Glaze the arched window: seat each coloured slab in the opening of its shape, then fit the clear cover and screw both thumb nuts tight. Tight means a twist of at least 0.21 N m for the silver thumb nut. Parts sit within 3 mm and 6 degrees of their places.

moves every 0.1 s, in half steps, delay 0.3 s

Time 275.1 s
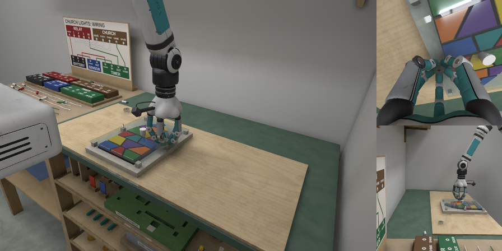C526 R486593415500600500534500594021t500483647i517494646m511515646r489516646l482495646e456443372

R500496496500602500500
R500496496500600500500
R500496496500592500500
R500496496500580500500
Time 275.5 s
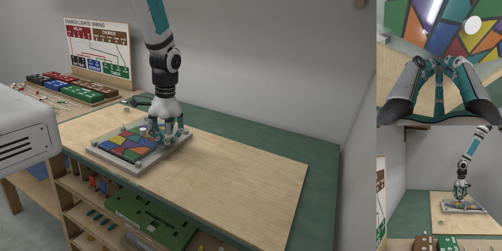C526 R486593415500600500589500545021t500483646i517494646m511515646r489516646l482495646e456443372

R500496496500564500500
R500496496500552500500
R500496496500548500500i479510486m483485487r511481487l524500486
R500496496500548500500
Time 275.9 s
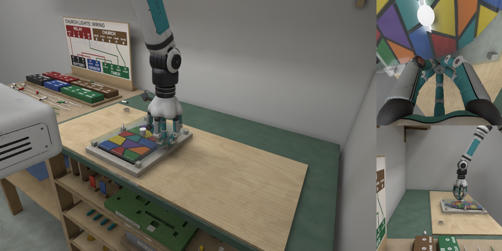C526 R486593415500600500599500488021t500483647i517494646m511514646r490516646l482496646e456443372

R500496496500548500500r510480487l524498486
R500496496500548500500
R500496496500548500500i479510486m481486487r509480488l524497486
R500496496500544500500
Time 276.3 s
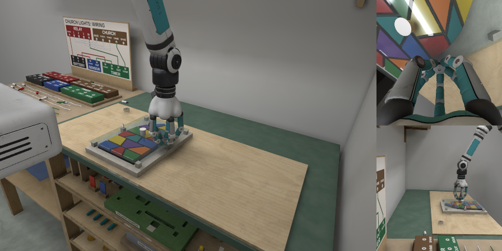C526 R487593415500600500588500453021t500483647i518493646m513513646r491516646l482497646e456443372

R500496498500526500500i479511486m479487486r507479488l524496486
R500496498500510500500
Rm478488486r506479488l525495486
R500496496i480512486r507478487l518506489
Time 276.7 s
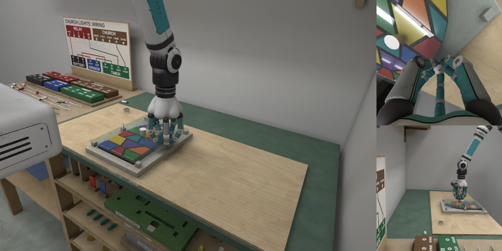C526 R486593415500600500566500425021t500482647i518493646m514513646r492517646l482496646e456443372

Rt500512494i486508491m485490491r507485491l512506493
Rt500503498i496503498m495497498r502495498l504502498
Rt500499500i500499500m501500500r499500500l500499500
Ri501500500r499500500l499499500
Rt500499500m499501500
Ri500501499m499501499r499500499l499500499
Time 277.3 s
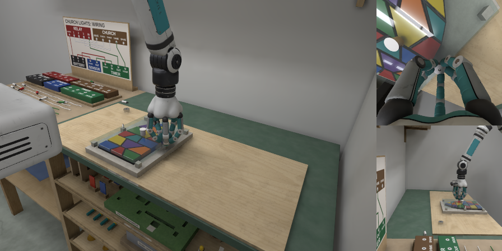C526 R486593415500600500565500424022t500482647i518493646m514513647r492518646l486489645e456443372

Rt500497499i502500499m500503499r498503499l497499499
Rt500494499i505499499m501506499r496504499l494501500
Rm500507500r496502501l493503502
Rt500497500i503500500m499504500r496500501l495504502
Ri501501501
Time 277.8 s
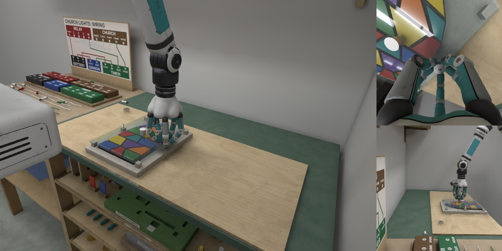C526 R486593415500600500564500423026t500479647i520492647m516515646r491519646l484488645e456443372

Rt500501500l498502500
Rl499501500
hold
hold
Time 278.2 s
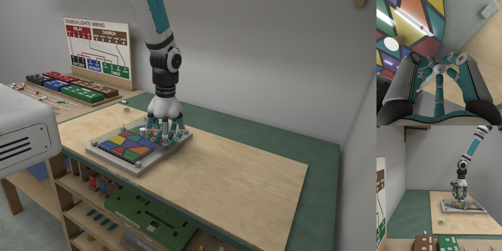C526 R486593415500600500564500423035t500475646i524492647m515521646r486520647l477492646e456443372

R500498498500506500500t500501501i497501500r501498500l501501501
R500498498500512500500t500505501i495501500m497496501r503495500l504502501
R500498498500514500500t500508500i494502500m495494501l505502500
R502498496500518500500t500506500i494502500m494492501r503496500l506502500
R502498496500532500500i494502500m497495500r503496500l506502500
R500498496500544500500t500505497i495502497m496495496r503496497l505501497
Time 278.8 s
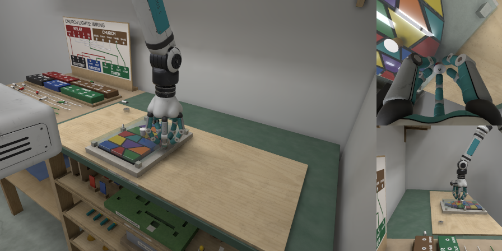C526 R486593415500600499562500422033t500476647i523493647m515521646r486520647l477492647e456443372

R500500498500550500500t500512494i487505492m491489491r507489493l512503492
R500500498500550500500t500516491i481509487m487484487r510483488l519504488
R500498496500548498500i483510489m488486489r508482489l517503490
R500496496500548498500t500516491i481512487m485484487r508479487l521501488
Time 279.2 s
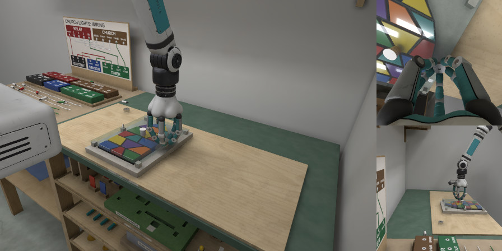C526 R486593415500600499542500409024t500480648i518493648m512516648r490517647l482495648e456443372

R500496496500548500500i482515487m483486487r507478487l521499488
R502496496502546500500t500516490i482517486m481487487r506478487l521497488
R502496496500530500500i483519486m479488487r506479488l521494489
R502496496500512500500t500516491i484521486m478489487l522492489
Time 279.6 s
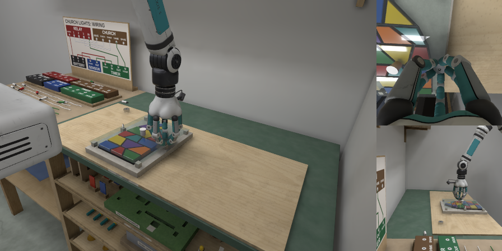C526 R486593415500600499511499401021t500482647i516490646m514513646r492517646l483498646e456443372

hold
Ri484523486m477490487r505478488l522490488
Rt500512493i486516489m485489490r504483491l518496491
Rt500504498i495505498m494497498r502494498l506498498
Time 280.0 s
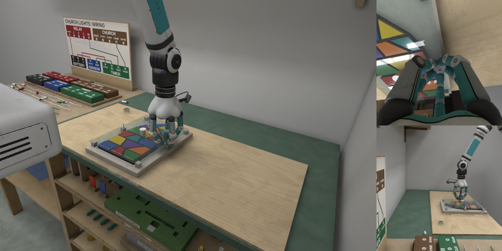C526 R486593415500600499485499401020t500482646i515488646m515512646r492516646l483500645e456443372

Rt500499500i500499500m501500500r501501500l500501500
Ri501500500m500501500l499500500
Rt500500499m500501499r500501499
Rt500500499i501501499m500501499l500499499
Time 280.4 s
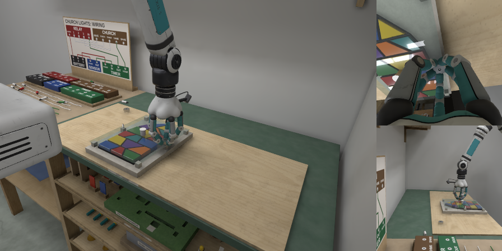C526 R486593415500600500486500401021t500482646i515488646m515512646r491515646l482499646e456443372

Rt500498499i503501499m501503499r498502499l498498499
Rt500496500i506502500m501505501r496504501l496496500
Rt500495500i507503500m500505501r495503501l495494500
R500498498t500497500i505504501m499504501l497495501
Rt500499500i502503501m498503500l499497501
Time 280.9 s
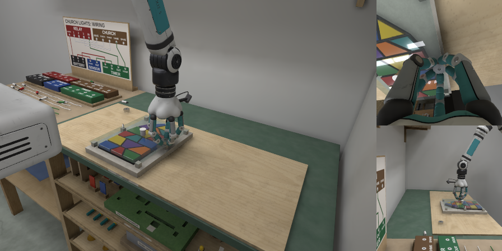C526 R487593415500600500485500401026t500479646i517487646m516513646r490518645l480499646e456443372

hold
Ri500501500
Ri500501500l500499500
hold
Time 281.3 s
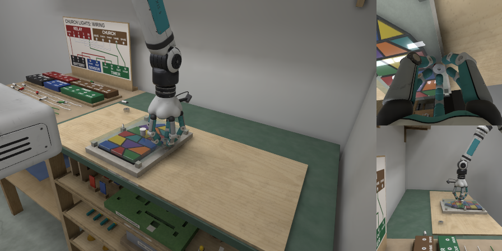C526 R487593415500600500485500401034t500475646i524491647m515519646r486521646l476493646e456443372

Rt500498500i502500500m501502500r499501500l498499500
R500496498t500495500i505499500m503505500r496504500l495498500
R500490498t500493500i507498500m504506500r496506500l493498500
R500482498
R500474496l497499500
R500464496r499501500
R500458498
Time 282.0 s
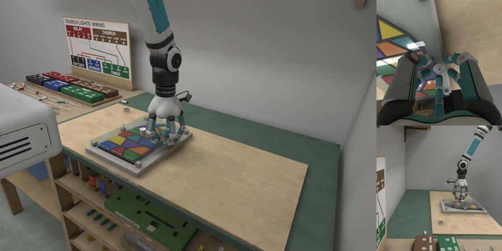C526 R486592415500600500485500401043t500470646i528491647m517523646r483524646l472491646e455442372

R500462498
R500474496
R500486498
hold
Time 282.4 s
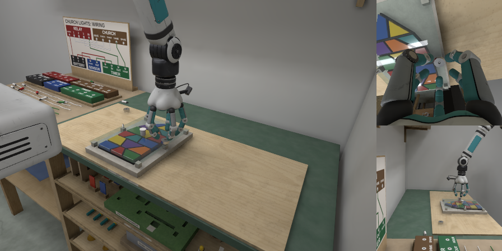C526 R487585415500600500485500401049t500467646i531490647m519526646r481526646l469490646e453438368

hold
hold
R498498502500496500500
R493498512500488500500
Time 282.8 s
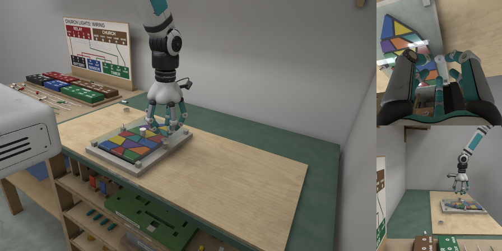C526 R486582415500600500485500401049t500467646i531490647m519526646r481526646l469490646e452436366

R476500539500466500500
R457500568500444500500
R447498589500430500500
R441498595500422500500
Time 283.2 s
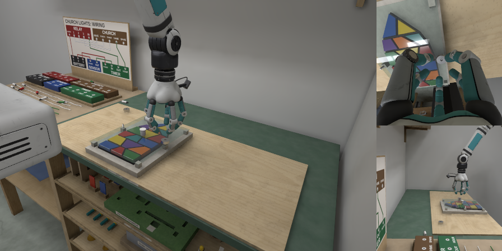C526 R485582417500600499492499400049t500467646i531490647m519526646r481526646l469490646e451437367

R441498599502420502500
R441498597502420502500
R441498597500420502500
R441498599500420500500
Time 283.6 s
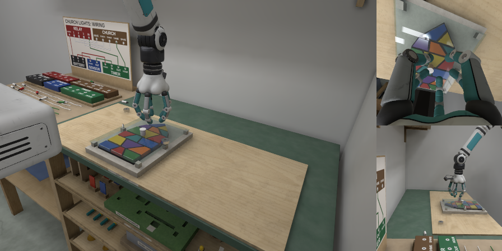C526 R473582437501600499544499410049t500467646i531490647m519526646r481526646l469490646e446441376

R441498599502420500500
R441498597502420502500
R443498597502420502500
R443500597502420502500
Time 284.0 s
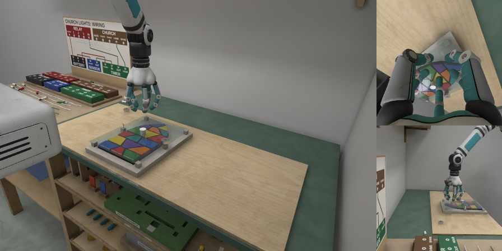C526 R460582459501600499587499451049t500467646i531490647m519526646r481526646l469490646e439449386

R441510599502420500500
R441524597500422500500
R448544585500430500500
R460560570502442502500
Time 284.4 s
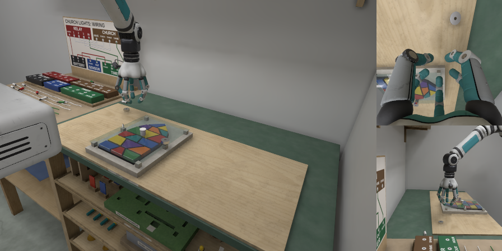C526 R449582478500600499600500502049t500467646i531490647m519526646r481526646l469490646e433461396

R476558541502464502500
R489544517502484500500
R498522504504494500500
R500506498
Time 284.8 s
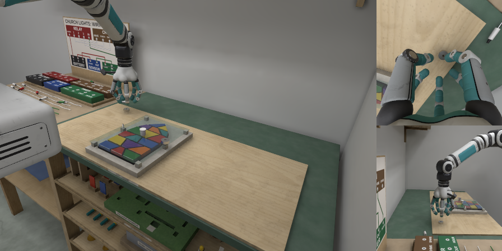C526 R437593498500600499584500554049t500467646i531490647m519526646r481526646l469490646e428484406

hold
hold
hold
R500504498500502500500t500503500i497501500m498498500r502498500l503501500
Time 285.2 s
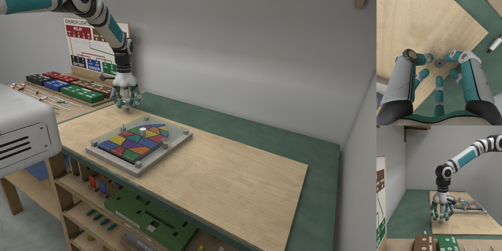C526 R436598499500600500581500558049t500467646i531490647m519526646r481526646l469490646e427491407

R496512498t500506500i493502500m496495500r504495500l506502500
R496518498t500509500i490503500m495493500r505492500l509503500
R498518498500500502500t500510500i489504500m494491500r506491500l510503500
R500514496t500511500i489504500m493491500r507490500l511503500
R502506496t500505500i494502499m497496500r503496500l505502500
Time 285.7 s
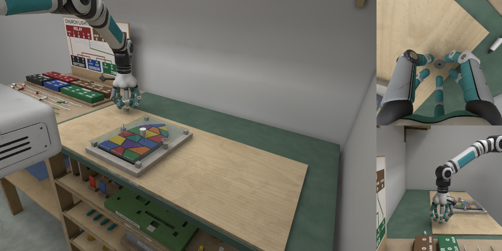C526 R436599500500600500582500557046t500469646i530490647m518525646r482526647l470491647e427492408

Rt500505500i498500499m497496500r502498500l501500500
R500502496t500503498i494502497m497496497r503496497l506502497
Rt500506496i489503494m494492494r506492494l511503494
Rt500508494i485505492m492489492r508488492l514504492
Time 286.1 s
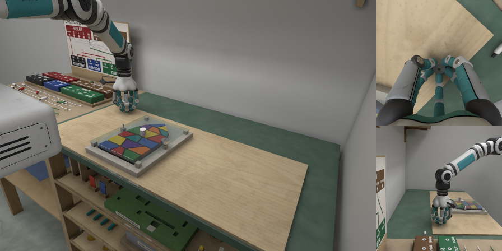C526 R435602500500600500582501557024t500481647i519494648m512516647r488516648l480494648e427495408

Rt500508496i486504493m493490494
Rr508490494
hold
Rt500508496l513504494
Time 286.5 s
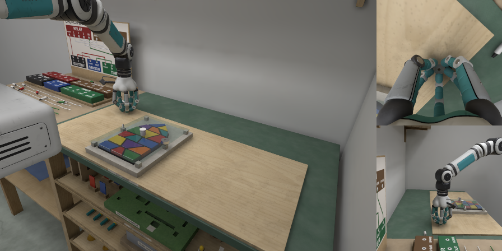C526 R435603500500600500582501557022t500481646i518495647m511515646r489515646l481494647e427496408

R500496496
R500490496
R502478496500498500500
R503446490500486500500
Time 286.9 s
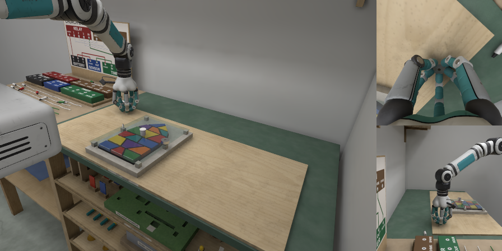C526 R435603500500600500582501557021t500481646i518495647m511515646r489515646l481494646e427496408

R505420480500470500500
R506422466502446500500
R508446456500428500500i486503493m492491494l513503493
R507470450500418500500
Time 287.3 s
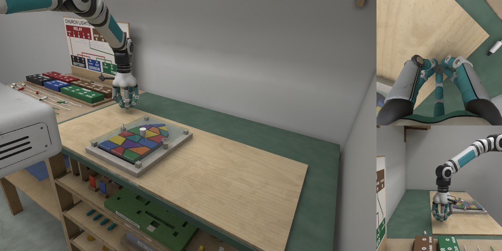C526 R436595499500600500578501563021t500481646i518495647m511515646r489515646l481494647e427490407

R507488450500416500500
R507496450498416500500
R509498449498414500500
R509498449500414500500
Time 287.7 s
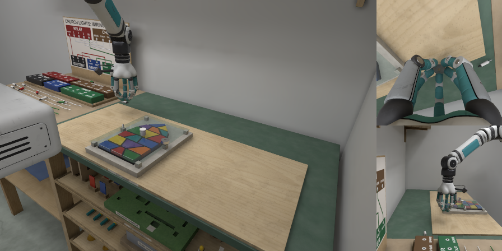C526 R437586491500600500541500591021t500481646i518495647m511515646r489515646l481494647e428472402

R509498449500416500500
R509498449500416500500
R509498449500416500500
R507496450500416500500
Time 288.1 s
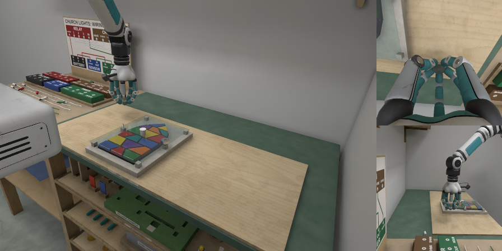C526 R439586479500600500472500596021t500481646i518495647m511515646r489515646l481494647e429463398

R507496450500414500500i486502493l514502493
R509498449500414500500
R509498449500416498500
R509498449500416498500
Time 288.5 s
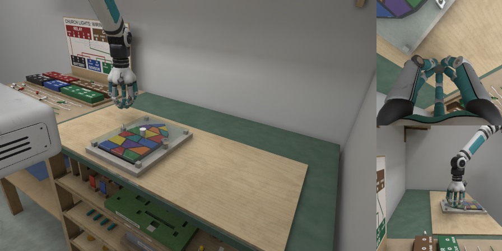C526 R441586470500600500426500567021t500481646i518495647m511515646r489515646l481494647e430456394

R507498450498416500500
R507498450498414500500
R509496449500414500500
R509496449500416500500
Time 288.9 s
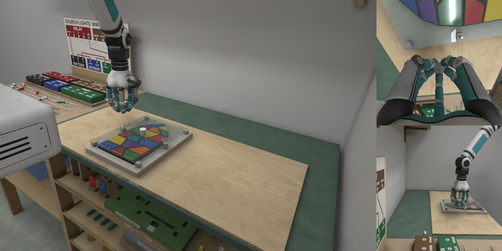C526 R443586458500600500400500502021t500481646i518494647m511515646r489515646l482494647e430450389

R509498449500416500500
R508502452500420500500
R508504458500428500500
R504510470498452500500
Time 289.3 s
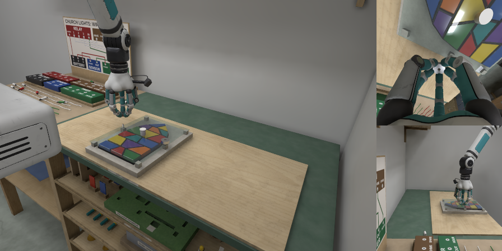C526 R445586448500600500418500442021t500481646i518494647m511515646r489515646l482494647e431445385

R503512484498474500500
R502510492
Rm491492494r507491494
hold
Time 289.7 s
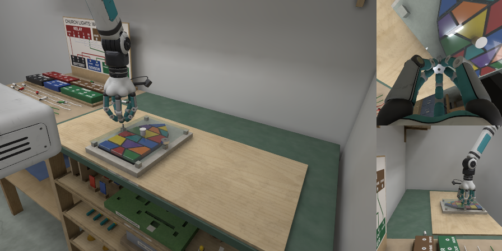C526 R446588441500600499451500413021t500481646i518494647m511515646r489515646l482494647e433442382

R500498498502500500500
hold
hold
hold
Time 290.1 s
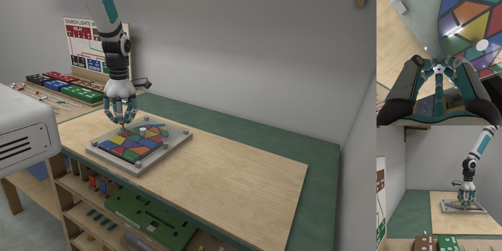C526 R446589440500600499453499412021t500481646i518494647m511515646r489515646l481494647e433443383

R502498498
R502500498
R502504498
R500504498
R500506498
R500506498
R502506498
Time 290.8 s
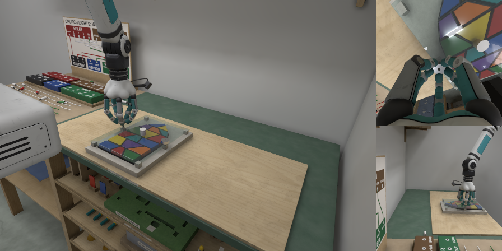C526 R446589441500600500453500412021t500481646i518494647m511515646r489515646l481494647e433443383

R502504498
R500502498
R500502498
hold
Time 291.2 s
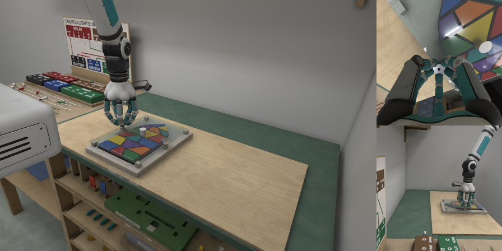C526 R446591441500600500453500412021t500481646i518494647m511515646r489515646l481494647e433445384

hold
R500498498500530502500i486502493m493491494r507491495l514503493
R500498498500562502500
R500498498500586500500
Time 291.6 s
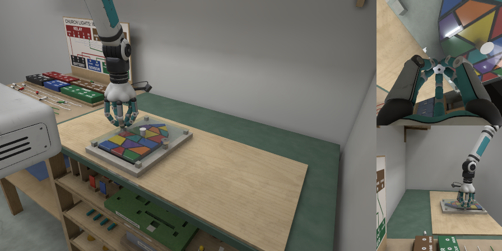C526 R446592441500600500453500412021t500482646i518494647m511515646r489515646l482494647e433445384

R500498498500598500500i486502493m492492495r506491495l513503493
R500498498500604500500m491492494r506490494l514503493
R502498498500606500500
R500498498500608500500
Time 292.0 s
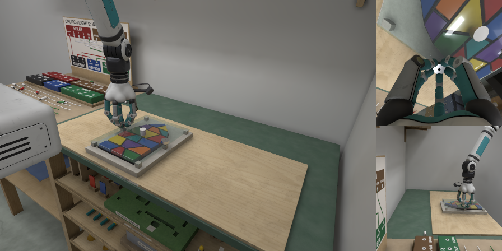C526 R446592441499600500429500429021t500482646i518494647m512515646r489515647l481494647e433445384

R500498498500608500500
R502498498500606500500
R502498498500606500500
R500498498500608500500
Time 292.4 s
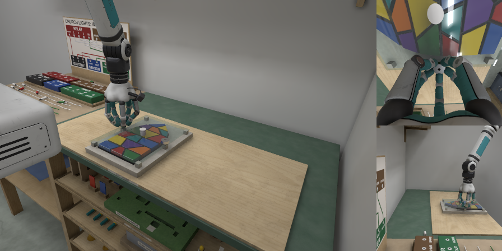C526 R446592441500600500400500510021t500481646i518494647m511515646r489515647l481494647e433445384

R500498498500608500500
R502498498500606500500
R502498498500606500500
R502498498502606500500
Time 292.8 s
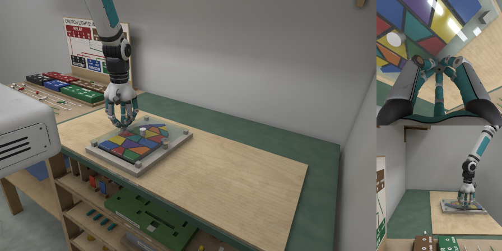C526 R446592441500600500430500571021t500481646i518494647m511515646r489515646l481494647e433445384

R502500496502608500500
R500498496500608500500
R500498498500606500500
R502500498500606500500i486503493l514502493
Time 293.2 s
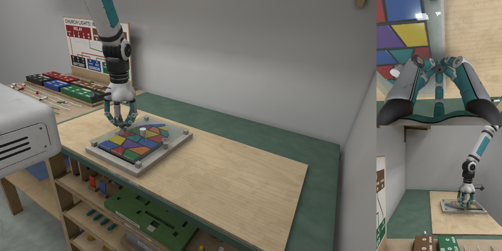C526 R446592441500600500511500599021t500481646i518494647m511515646r489515646l481494647e433445384

R502498496500606500500
R500498496500606500500
R500500496502608500500
R500500496502608500500
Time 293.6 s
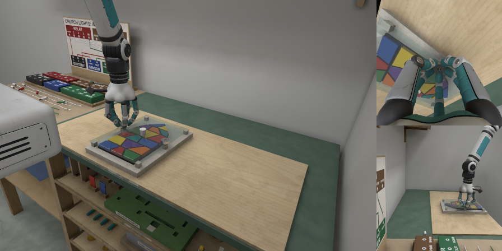C526 R446592441500600500579500562021t500481646i518494647m511515646r489515646l481494647e433445384

R500498498500606500500
R500498498500606500500
R500500498500606500500
R500500498500608500500
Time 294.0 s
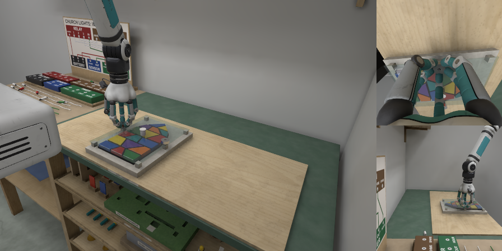C526 R446592441500600500599500487021t500481646i518494647m511515646r489515646l481494647e433445384

R500498498500608500500
R500498498500598500500
R500500498500586500500
R500498498500560500500
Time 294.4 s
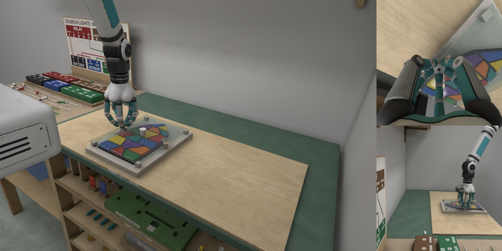C526 R446592441500600500560500420021t500481646i518494647m511515646r489515646l481494647e433445385

hold
hold
Rt500507497i488502494m493494496r504493496l512501494
R500500498500496500500t500503498i494501497m496497498r502496498l506501497
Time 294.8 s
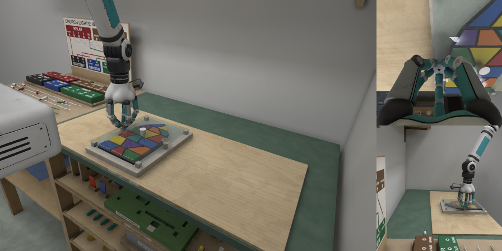C526 R446592441499600500502500400021t500481646i518494647m511515646r489515646l481494647e434445384

R500500498500488500500t500499500i499500500m500499500r500499500l500501500
R500498496500478500500i501500500m501500500r500501500l499500500
R500500498500468500500t500499500m501500500
R500500498500444500500i500499500m501501500r500501500l499500500
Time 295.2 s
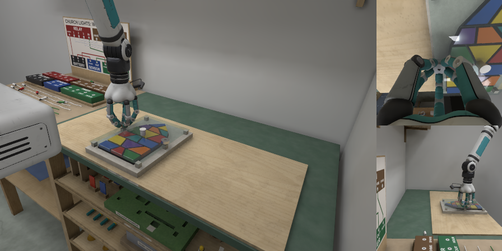C526 R446592441499600500501500400022t500481646i518494647m511515646r489515647l481494647e434445385

R500498498502418500500t500499500i501499500l499499500
R502498496502402500500t500496500i503498499m502503499r498503499l496499500
R502498496500396500500m502503499r498503499
R500498498500394500500t500498500l497499500
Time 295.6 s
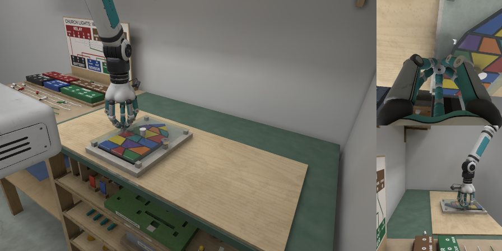C526 R446592441500600499520499402025t500480646i520494648m512516647r487516647l480493647e433446385

R500498498500394500500t500499500i502499500
R502498496500394500500i501500500
R502498496500392500500
R500498498500392500500
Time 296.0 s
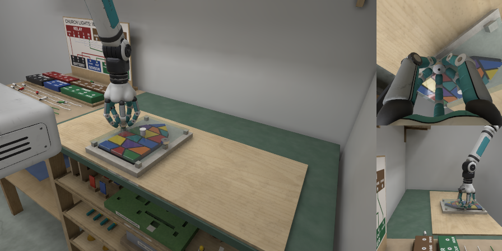C526 R446592441500600500586500449032t500476646i523492647m514519646r486519646l477492647e433445385

R500498498500392500500
R500498498500394500500
R502498496500394500500
R500498496500392500500
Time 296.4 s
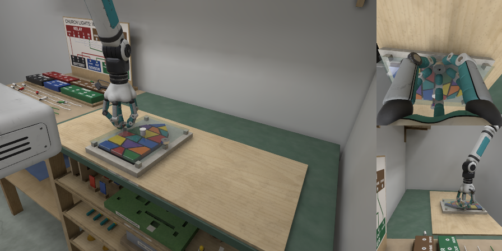C526 R446592441501600500597500526034t500476646i524492647m515520646r485520646l476492647e433445384

R500498498500392500500
R500498498500394500500
R502498498500394500500
R502498498500394500500
